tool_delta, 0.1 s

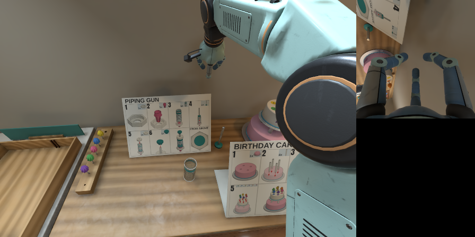R 126 252 575, 10 86 51, 14 -52 84, 38, tips 0 -27 146, 23 13 147, -23 14 146. Base. Head -6 42. Camera 1445, 0 67 74, 100 0 0

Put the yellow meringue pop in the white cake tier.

R549476491502506492500t500500500i500500500m499500500 B500500500
